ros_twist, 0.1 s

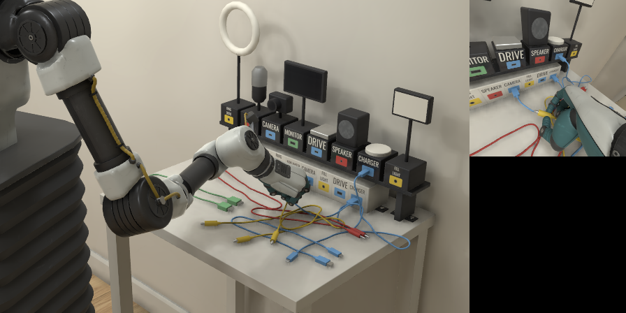R 462 -445 37, 44 16 -88, 34 -94 0, 1, tips 19 35 106, 19 56 107, 7 45 63, -10 43 56, -22 42 51. Base. Camera -959 -969 809, 83 38 -41, 42 -91 1

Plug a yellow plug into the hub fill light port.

twist: {linear: {x: 0.024, y: -0.015, z: -0.008}, angular: {x: -0.01, y: -0.07, z: -0.66}}
gripper: {position: 0.000}
thumb: {thumb_x: 0.000, thumb_y: 0.000, thumb_z: 0.000}
index: {index_x: 0.000, index_y: 0.000, index_z: 0.000}
middle: {middle_x: 0.000, middle_y: 0.000, middle_z: 0.000}
ring: {ring_x: 0.000, ring_y: 0.000, ring_z: 0.000}
little: {little_x: 0.000, little_y: 0.000, little_z: 0.000}
cmd_vel: {linear: {x: 0.000, y: 0.000}, angular: {z: 0.00}}
